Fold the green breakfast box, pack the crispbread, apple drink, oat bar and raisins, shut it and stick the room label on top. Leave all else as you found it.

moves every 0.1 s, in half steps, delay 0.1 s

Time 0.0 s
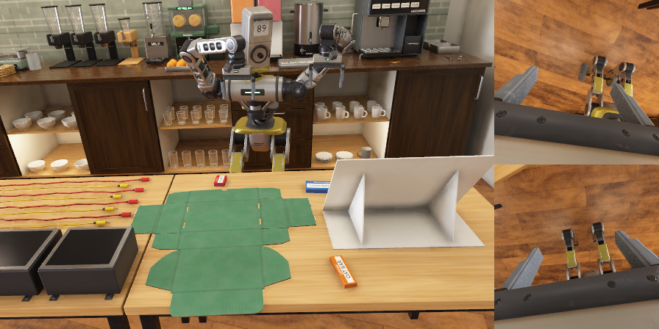C528 R484616620500600500402500517110e432574668 L575609627500600500401500517110e605574689

hold
R500496500 L500496500
R500486500e500486500 L500486500e500486500
R500470500e500468500 L500470500e500468500
R500456500e500458500 L500458500e500458500
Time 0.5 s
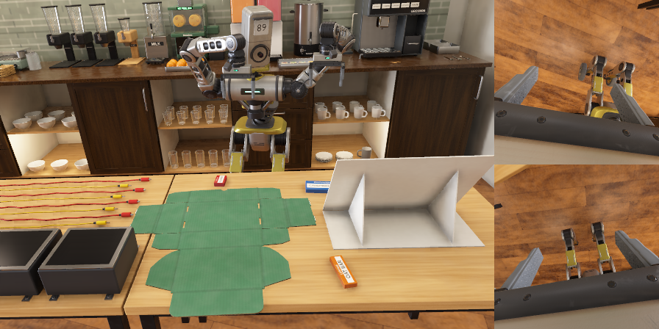C528 R484614620500600500402500517110e432573668 L575607626500600500401500517110e605573689

R500448500e502456500 L500448500e498456500
R500450500e502456500 L500450500e498456500
R500454500e502456500 L500454500e498456500
R500458500e500458500 L500458500e500458500
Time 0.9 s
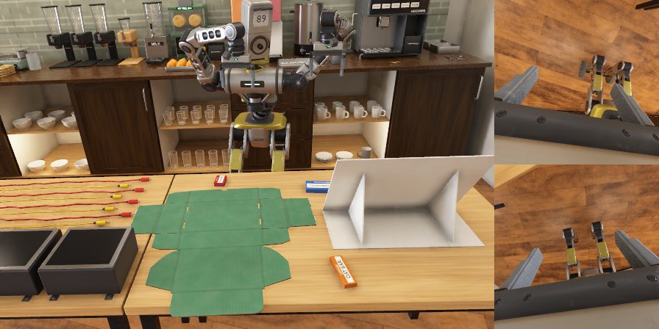C528 R484603620500600500402500517110e433564668 L575596627500600500401500517110e604564689

R500460500e500458500 L500460500e500458500
R500460500e500458500 L500460500e500458500
R500460500e500458500 L500460500e500458500
R500460500e500458500 L500458500e500458500
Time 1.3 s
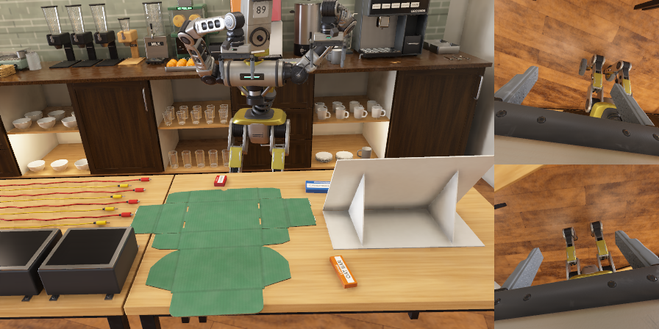C528 R484593620500600500402500517110e433553669 L574586626500600500401500517110e604552689

R500460500e498458500 L500460500e500458500
R500466500e496460500 L500466500e504460500
R500478500e496468498 L500478500e504470500
hold
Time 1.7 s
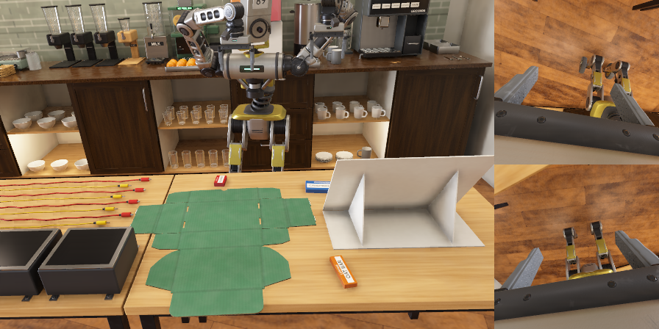C528 R484586620500600500402500517110e432544668 L574579627500600500401500517110e605544689

hold
hold
hold
hold
B501500500
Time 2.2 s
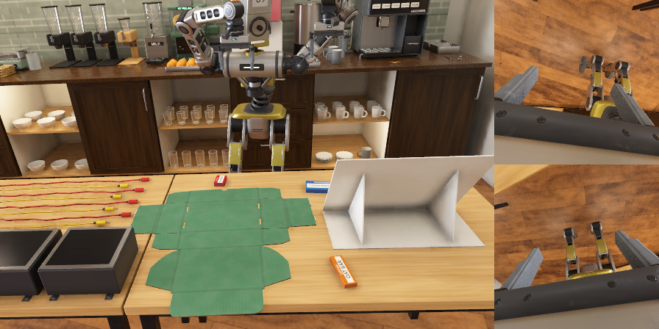C528 R484586620500600500402500517110e432544668 L574579627500600500401500517110e605544689

B507500502
B517500504
B528500507
B538500509
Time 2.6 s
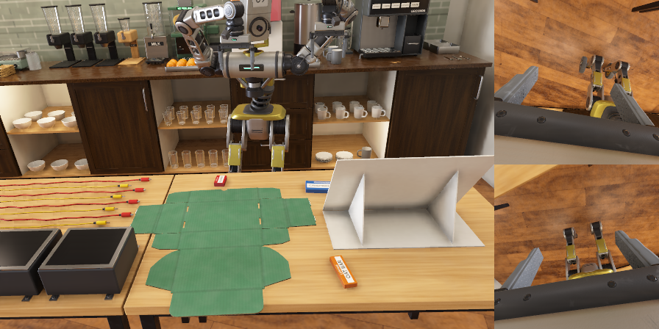C528 R484585615500600500401500517110e432544665 L574579623500600500401500516110e604544686

B547501511
B554501513
B559501514
B564501515
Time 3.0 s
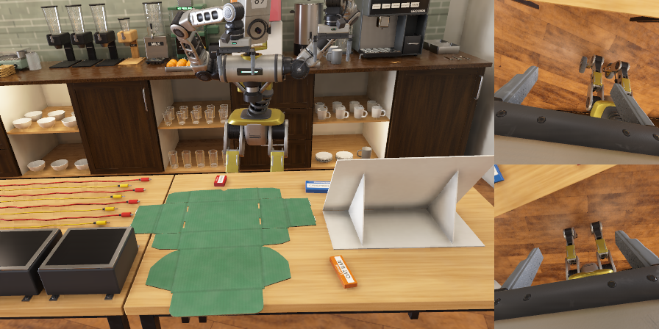C528 R484586594500600500401500513110e431544643 L575579604500600500401500513110e602544671

B567501516
B568501517
B566501516
B564501515
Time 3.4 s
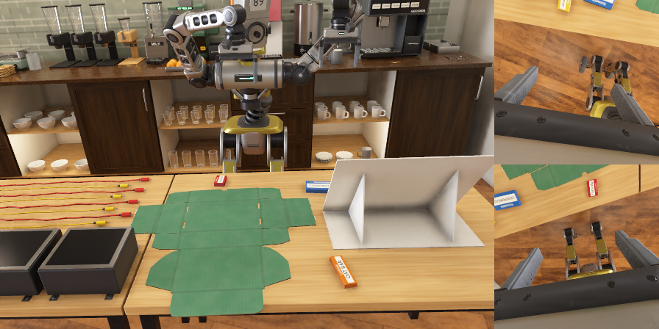C528 R486586564500600500400500508110e430544612 L576579579500600500400500508110e600544647

B560501514
B554500513
B546500512
B538500510
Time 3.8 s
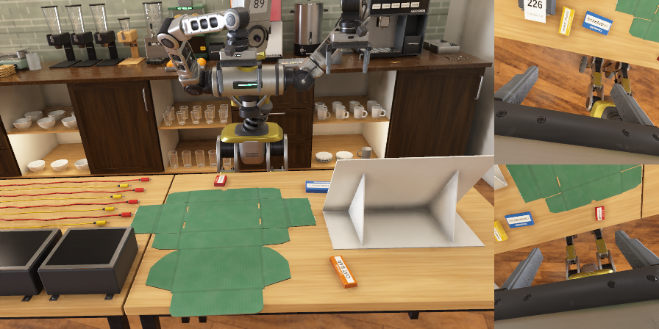C528 R489586538500600501400500504110e431544583 L578579557500600500400500504110e599544625

B528501507
B518500504
B508500502
hold
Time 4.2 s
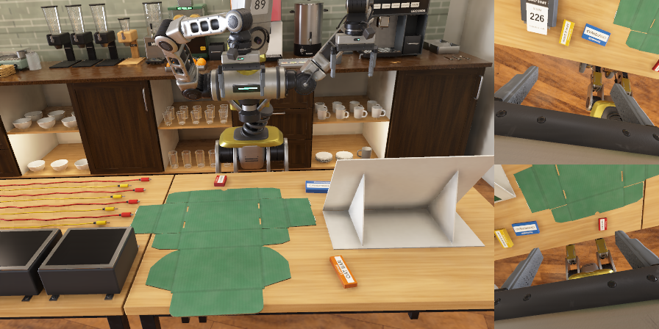C528 R490586527500600501400500502110e432544568 L579579548500600500400500502110e599544615

hold
hold
hold
hold
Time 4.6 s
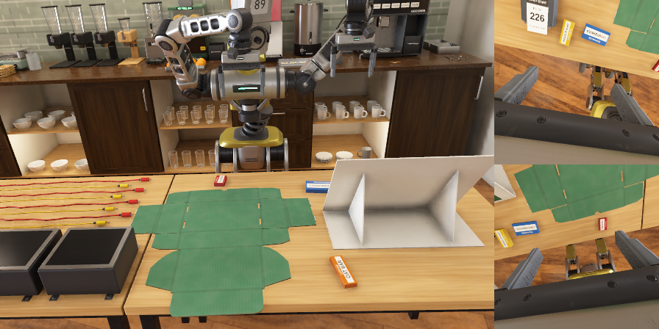C528 R490586528500600500400500502110e432544568 L579579548500600500400500502110e599544615

B500500505
B500500515
B500500527
R502500500 B500500538
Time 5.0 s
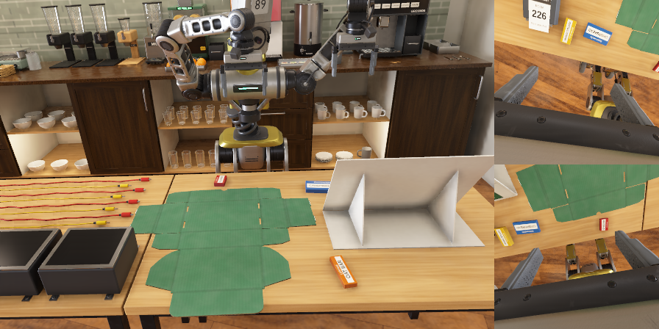C528 R493586528500600500400500499110e433544567 L581579551500600500400500499110e599544617

L502500502 B500500548
B500500556
R502500502 B500500564
B500500570
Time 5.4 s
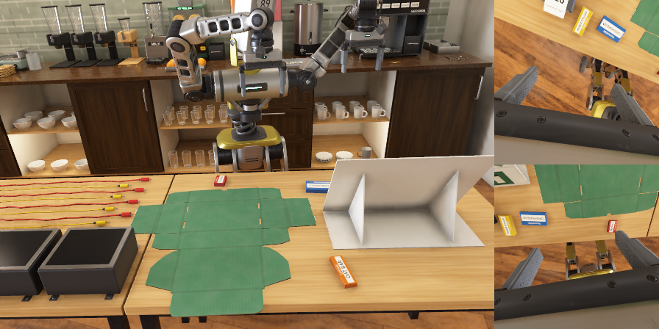C528 R509586529500600500401500484110e442544559 L592579565500600500401500484110e600544631

R502500500 B500500575
B500500577
B500500578
L500500502 B500500578
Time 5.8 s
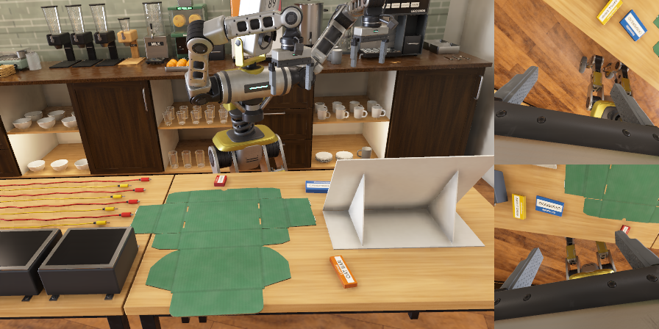C528 R531586534500600500407500462110e459544549 L604579589500600500408500462110e597544655

B500500575
B500500571
B500500565
L500500498 B500500557
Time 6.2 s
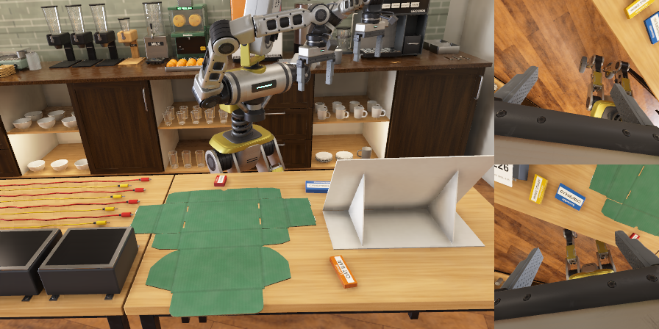C528 R551586545500600500418500443110e478544543 L610579614500600500418500442110e588544677

B500500548
B500500539
R498500500 B500500528
L500500498 B500500516
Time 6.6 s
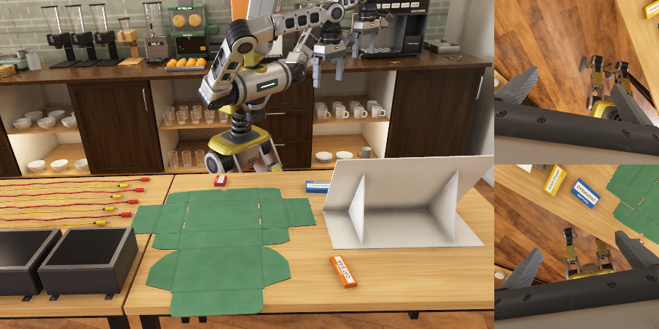C528 R562586554500600500427500432110e491544542 L611579630500600500427500432110e580544691

R498500498 L500500496
hold
hold
hold
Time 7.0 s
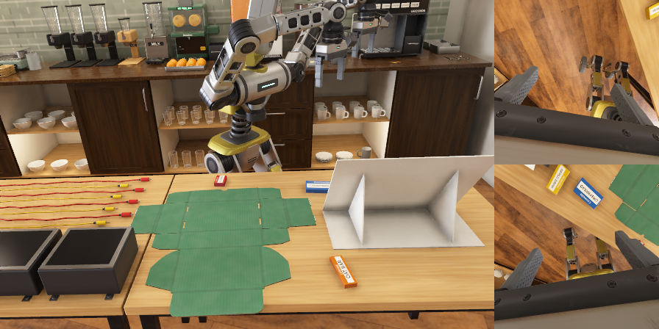C528 R563586554500600500428500431110e493544541 L611579631500600500428500430110e578544693

hold
R500502498
R500512494500498500500
R502526486500494502500
R504544478500488504500e509530470
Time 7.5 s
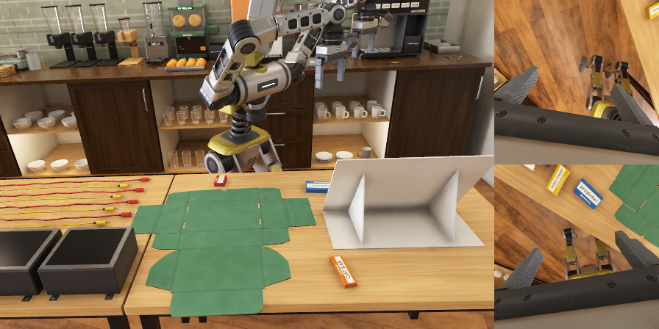C528 R563587554500600500429500430110e493544541 L611579631500600500428500430110e578544693

R505560472500484504500e511544456
R503574468500482502500e509552450
R503586466500478502500e507560448
R503596466500474500500e507572446
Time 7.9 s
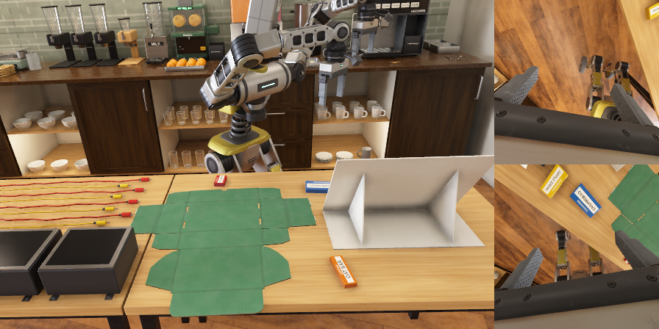C528 R564604546497600500440498420110e496556530 L611579631500600500428500430110e578544693

R501602466500472498500e503582444
R499606470498472496500e497588446
R495608474498472496500e493592452
R492606480500472494500e487594458
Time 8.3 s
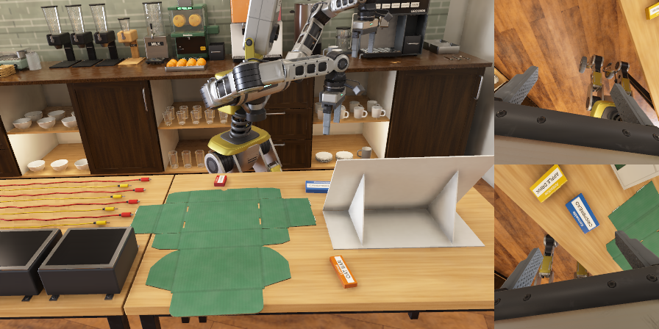C528 R564624541499600499456498410110e496570521 L611579631500600500428500431110e578544693

R492602484500474492500e481594464
R490594488498476490500e475594469
R488584492498478488500e472584477
R486572496498480490500e472574483
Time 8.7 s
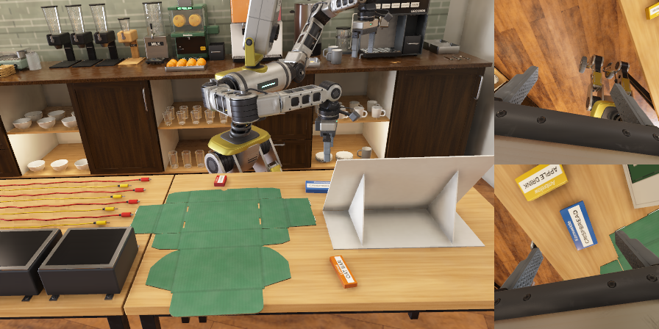C528 R562645537505600499474500403110e492590513 L611579631500600500428500430110e578544693

R488560498498484492500e472566489
R490548498498488492500e476552493
R492536498498490492500e478538496
R494524500e486526498
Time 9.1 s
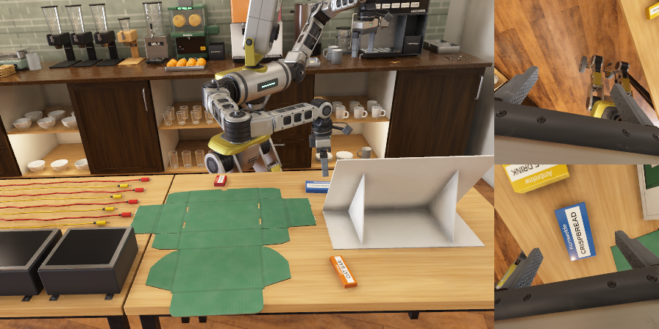C528 R559658537512599498485500401110e486604510 L611579631500600500428500430110e578544693

R496512502500496498500e494514500
R498506502
hold
hold
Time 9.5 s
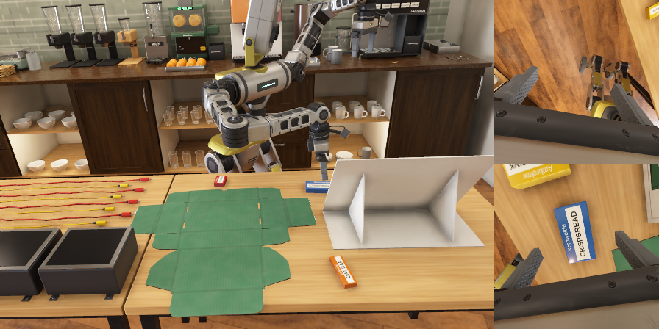C528 R559660537514599499488500401110e484608510 L611579631500600500428500430110e578544693

R500502498498502500478
hold
hold
R500500500
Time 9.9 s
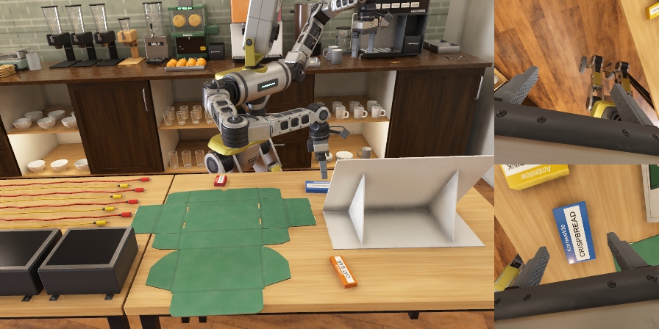C528 R558660537514599498487499401088e484608510 L611579631500600500428500430110e578544693

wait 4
R500520502
R498540502
R498558504502500502500
R500564504
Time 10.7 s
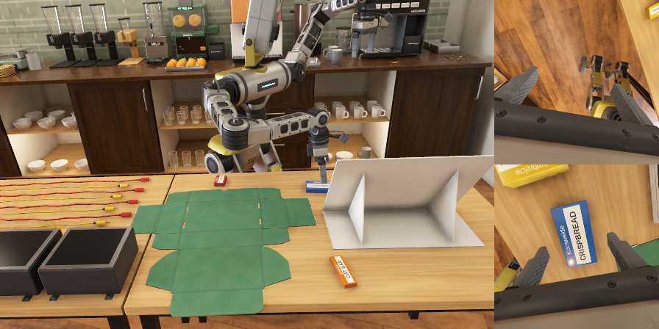C528 R558666537514599498487500401088e484610510 L611579631500600500428500430110e578544693

R500556504
R500538500
R500522498
R500512500
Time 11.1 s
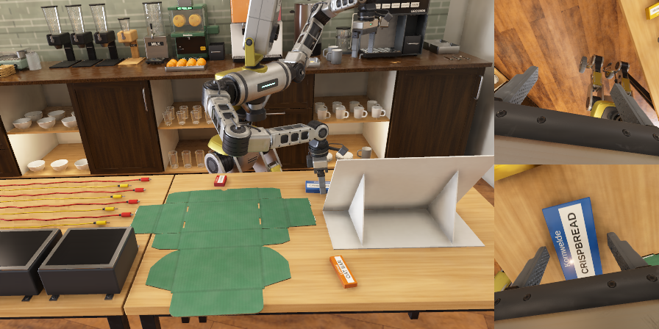C528 R558677537513599498487500401088e484616511 L611579631500600500428500430110e578544693

hold
hold
R500500500500500500460
R500500500500500500460
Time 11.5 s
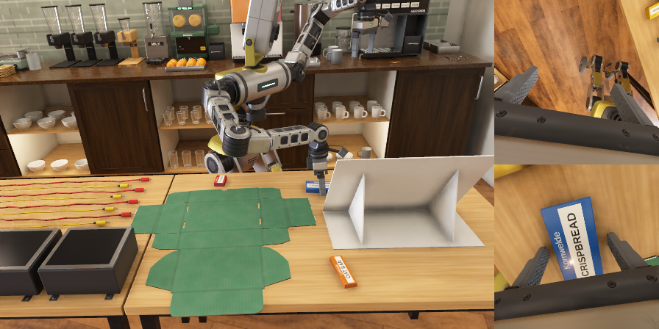C528 R558678537513599498487500401080e484616512 L611579631500600500428500430110e578544693

R500500500500500500460
R500500500500500500490
R500500500500500500490
R500498500500500500490
R500494500
R500476500
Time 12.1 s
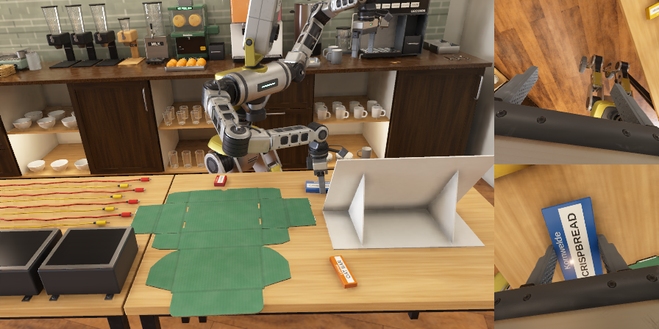C528 R558678537513599498487500401060e484616512 L611579631500600500428500430110e578544693

R502456506
R505452532500496500500
R507460564500490500500
R510478590500486500500
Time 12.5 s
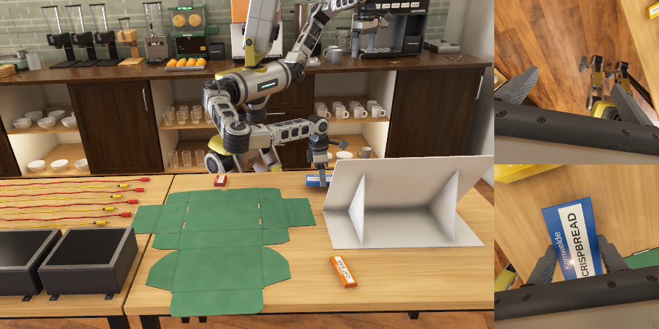C528 R559670540513599499488500401060e486613511 L611579631500600500428500430110e578544693

R512500598500486500500
R508528574500490500500
R505546542
R502542516
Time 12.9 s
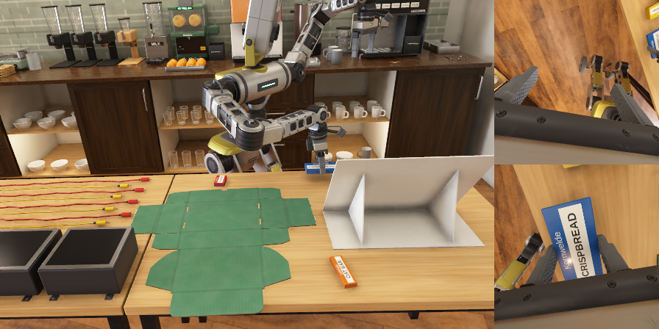C528 R561670559513599499497500400060e496614516 L611579632500600500428500430110e578544693

R500530504500498500500
R500514500
hold
hold
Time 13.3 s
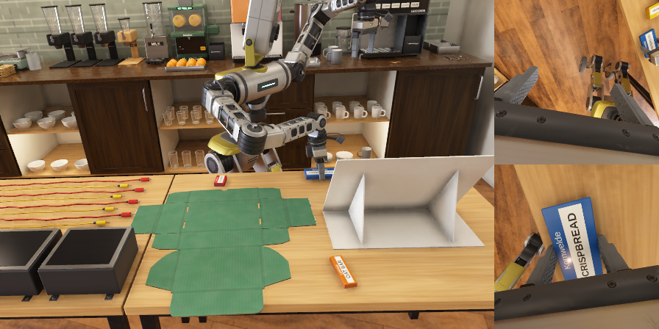C528 R561676561513599500499500400060e497618517 L611579631500600500428500430110e578544693

R500504500
R500508500500500500515
hold
hold
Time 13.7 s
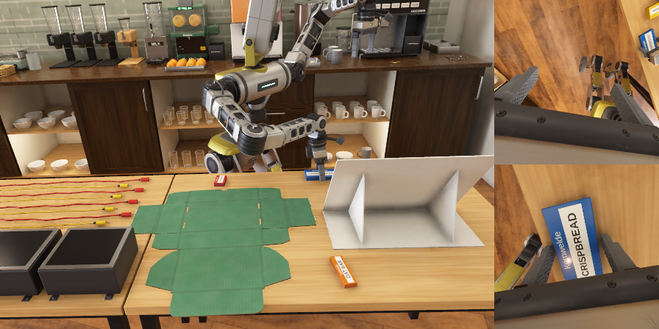C528 R561677561513599500498500400075e497618517 L611579631500600500428500430110e578544693

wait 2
R500496500
R500492500
R500480500
R500466500
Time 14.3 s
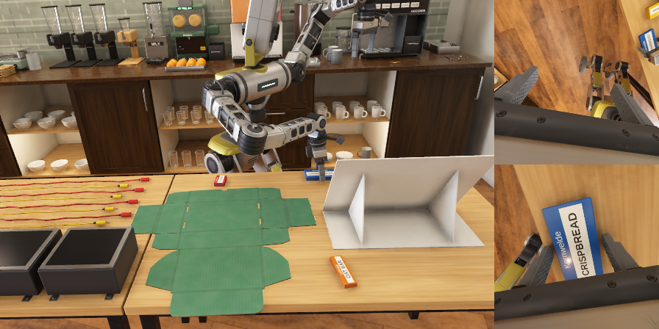C528 R561677561513599500499500400075e497618517 L611579631500600500428500430110e578544693

R500454500
R500450500
R500466500
hold
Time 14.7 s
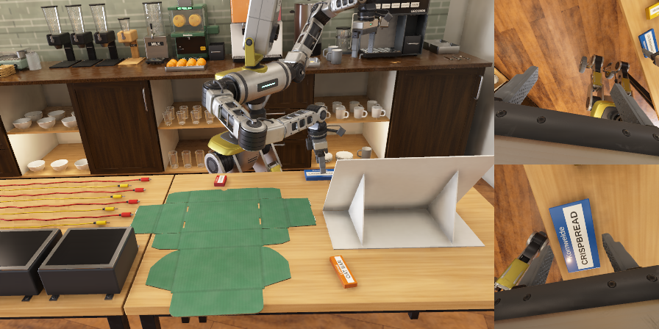C528 R561667561514599500498500400075e497612516 L611579631500600500428500430110e578544693

hold
hold
R498484498500502500500
R496466488500504498500
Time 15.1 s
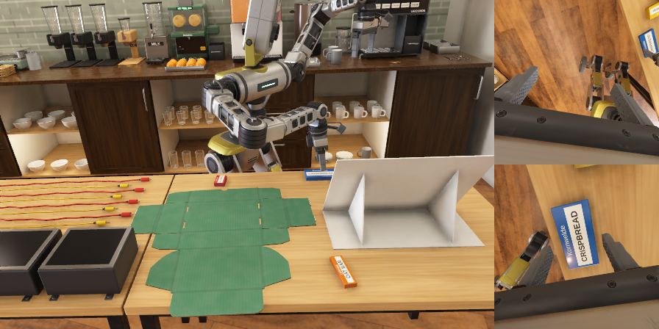C528 R561666561513599500498500400075e497612516 L611579631500600500428500430110e578544693

R489458460498510494500
R479460432494518490500
R472470405492524488500
R466478391490526486500
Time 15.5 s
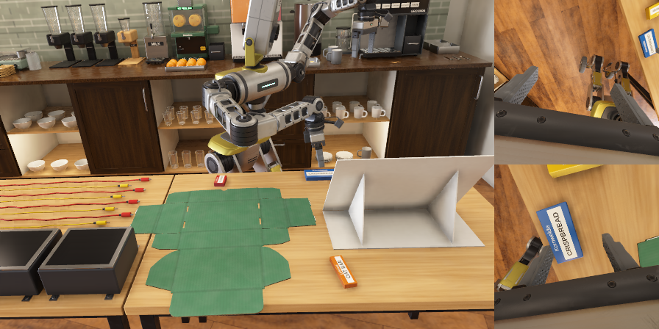C528 R558657550519598495488497401075e491608512 L611579631500600500428500430110e578544693

R464482385490528484500
R464482385490530484500
R464484385490530486500
R462484385490530486500
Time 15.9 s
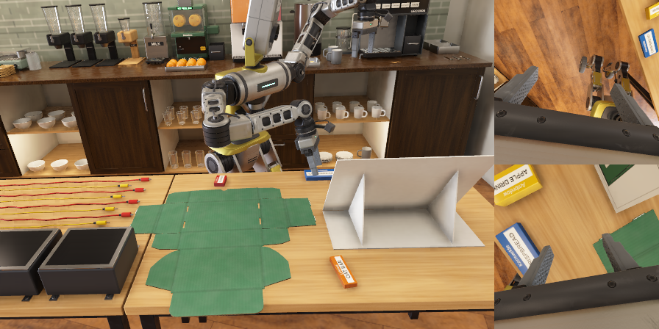C528 R549653522528594482464493407075e466606507 L611579631500600500428500430110e578544693

R462484385490528484500
R462482385490528484500
R462482383490530484500
R462482383490530486500
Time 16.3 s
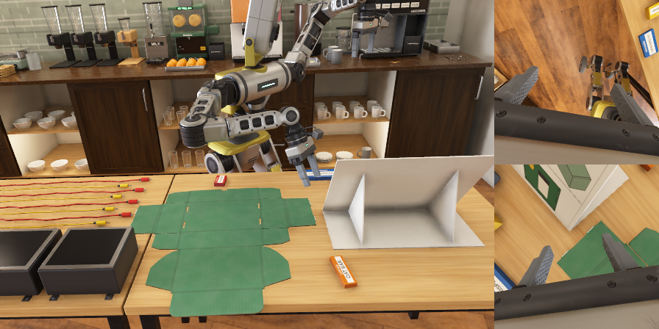C528 R542650500534590471447493416075e454605507 L611579631500600500428500430110e578544693

R462482385490530486500
R462482387490528484500
R460482385490528484500
R460480383490530484500
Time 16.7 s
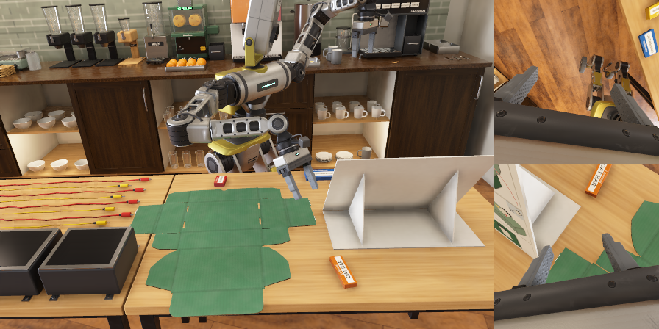C528 R534646475536583457429495430075e444605509 L611579631500600500428500430110e578544693

R464482387490530484500
R470490393490526486500
R500512410492520490500
R536536429494512494500
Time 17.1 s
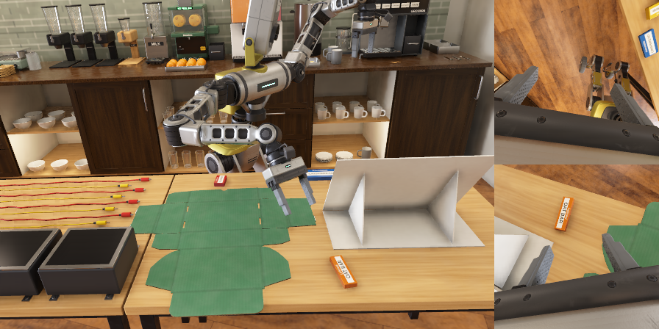C528 R528644449534575444415500447075e443606509 L611579632500600500428500430110e578544693

R565558447
R577568460
R575566470500500500500
R563554475
